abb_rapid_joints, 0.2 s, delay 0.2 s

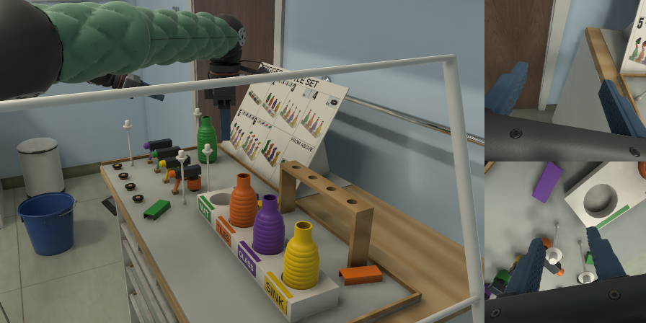R joints 111 26 -105 90 -71 85 67, 828 -30 187, 0 0 -100, -11 -99 0, 46. L joints 90 95 -92 137 27 -52 -107, 650 503 151, 91 11 -41, 12 -99 0, 78. Torso joints 569. Base. Camera 752 -969 498, 11 92 -38, 99 -12 0
T_ROB_R: MoveAbsJ [111.4,26.1,-105.1,89.7,-71.1,85.0,66.7], vmax, fine, tool0;
T_ROB_R: g_MoveTo 45.8;
T_ROB_L: MoveAbsJ [89.9,95.2,-92.3,137.4,27.0,-52.3,-107.3], vmax, fine, tool0;
T_ROB_L: g_MoveTo 78.0;
Set_torso [568.9];
Set_base [0.0,0.0,0.0];

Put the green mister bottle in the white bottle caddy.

T_ROB_R: MoveAbsJ [111.1,17.3,-103.6,85.9,-69.7,84.5,71.8], vmax, fine, tool0;
T_ROB_L: MoveAbsJ [89.8,95.2,-92.4,137.4,26.9,-52.3,-107.3], vmax, fine, tool0;
Set_base [0.0,0.1,0.0];
